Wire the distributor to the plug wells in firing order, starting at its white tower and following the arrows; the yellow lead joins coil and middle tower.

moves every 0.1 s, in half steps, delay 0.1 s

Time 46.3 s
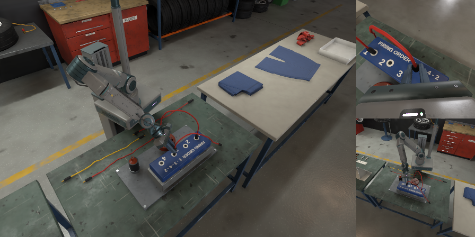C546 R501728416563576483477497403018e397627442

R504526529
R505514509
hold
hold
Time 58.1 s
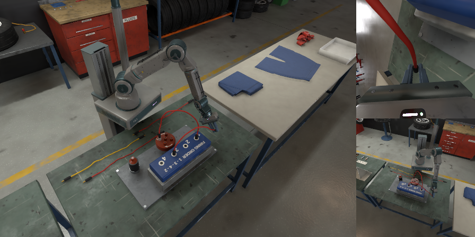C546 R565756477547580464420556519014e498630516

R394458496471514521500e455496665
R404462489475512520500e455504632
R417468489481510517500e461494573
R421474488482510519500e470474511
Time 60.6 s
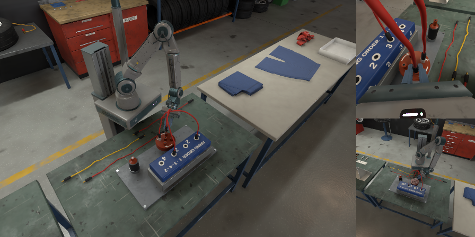C546 R488740460477569431405500532014e483617524

R496516490
R497516494
R500516497
R503514497
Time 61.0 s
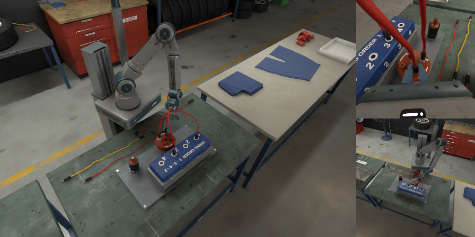C546 R488743459477569431405500532014e486620525

hold
hold
R501510499
R501516499
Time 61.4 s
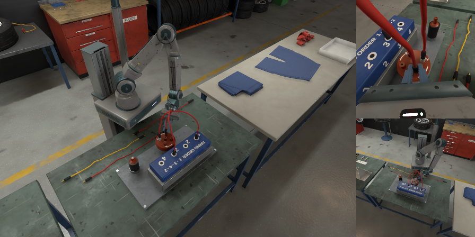C546 R488744459477569431405500532014e487621525

R501522499
R501526499504500499500
R501528499
R501528499
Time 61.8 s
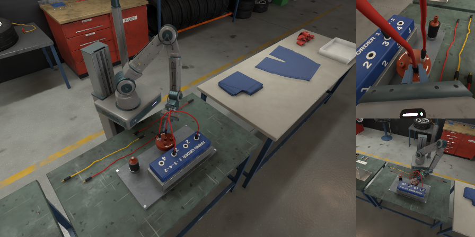C546 R487745459477568430405501532014e489622526

R501530499507498499500
R501502499500500500500
hold
hold
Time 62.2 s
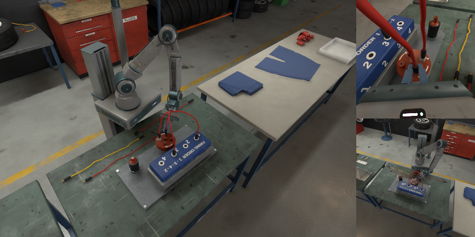C546 R487745459477568430405500532014e489622526

hold
hold
R501502499500500500510
hold
hold
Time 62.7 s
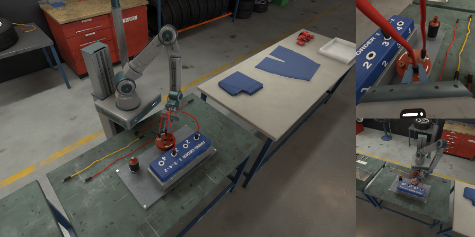C546 R488745459477568430405500532024e489623526

hold
R501494504
R505484514
R510472529
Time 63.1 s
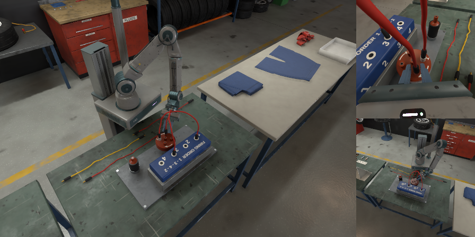C546 R488744460476568430405500532024e487621526

R513460542
R519448553
R522436563
R523434568500500500508
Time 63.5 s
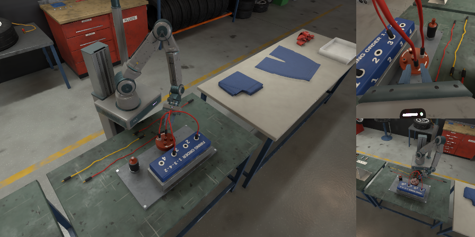C546 R491735469477568430405501532024e476612525

R522442566
R517460552
R510482526
hold
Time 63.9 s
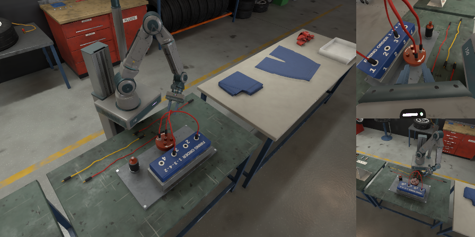C546 R495724482477568430405501532032e468607525

R500500497
hold
hold
hold
hold
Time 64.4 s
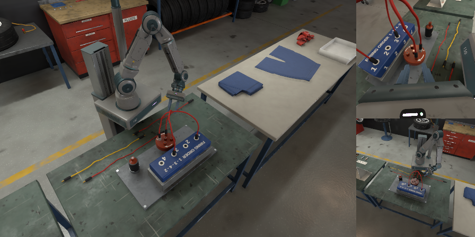C546 R495724481477568430405500532032e468607525

hold
B493500500
B479500500
B462500503
B450499509
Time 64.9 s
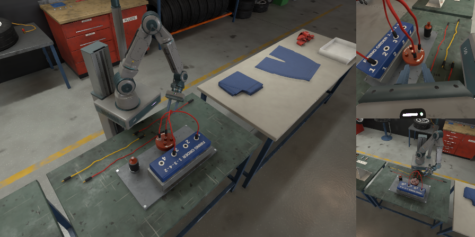C546 R491725482475568431406500534032e461607528

B443498511
B442498509
R500500500 B447498507
B457498505
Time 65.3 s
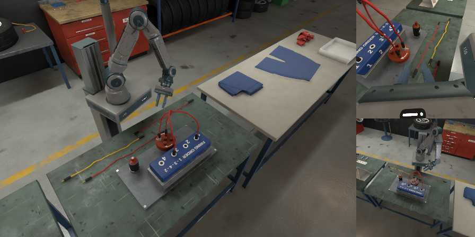C546 R471724497476568431406500533032e442607542

B472498504
B488498502
hold
hold
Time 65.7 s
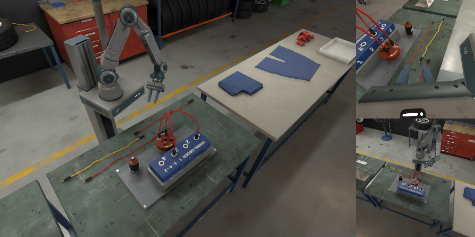C546 R463724504477568430405501531032e436607547

hold
hold
hold
hold
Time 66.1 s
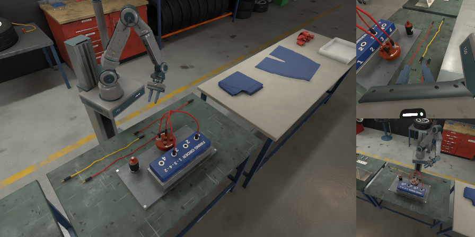C546 R464724503477568430405500532032e436607547

R500490479 B500500500
R502480455
R503474425
R504474405
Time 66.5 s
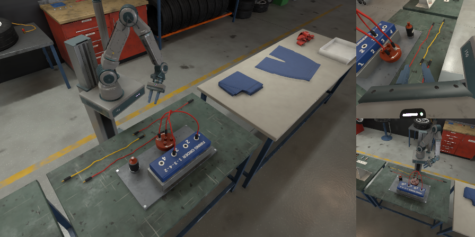C546 R464722497477568430405500532032e434605542

R501478394502500493500
R500484392502500485500
R498492405506498473500
R500496422509498465500
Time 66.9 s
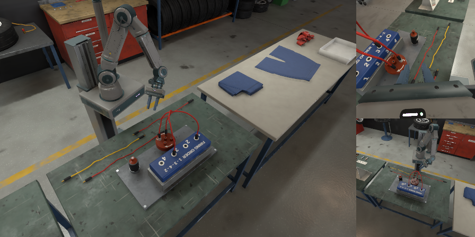C546 R464718475482571432406507532032e430602533

R496500433512500462500
R496500436515500463500
R496502439517500466500
R495502440520500466500
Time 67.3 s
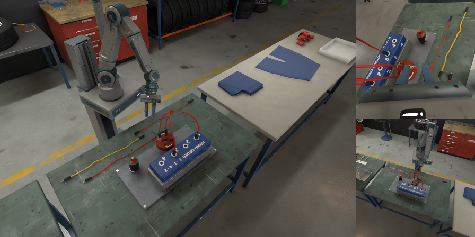C546 R464718461502579439410528534032e422599526

R492506443522500467500
R490508447523502469500
R492506461518502478500
R497502476512500486500
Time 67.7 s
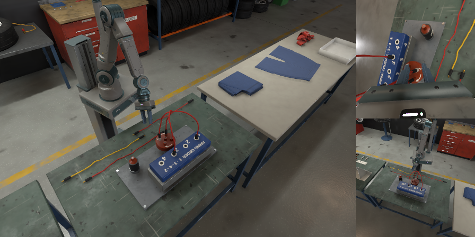C546 R463719449520585452418542540032e418599519

R497502484508500490500
R495504486507500493500
R496506487507500493500
R495504486507500493500
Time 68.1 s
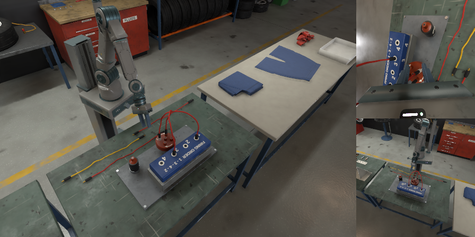C546 R462720446525587457421544543032e414599512

R495504486509500492500
R492506485509502492500
R489508485509502492500
R492508488510500493500
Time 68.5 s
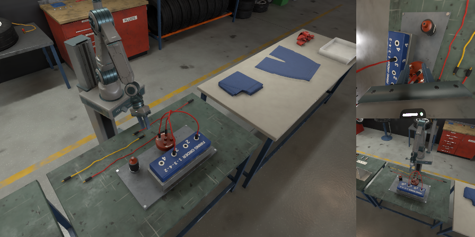C546 R461721443530587462424546546032e407599504

R492506488510500493500
R491506487509500492500
R491508487509500492500
R491510490510502491500
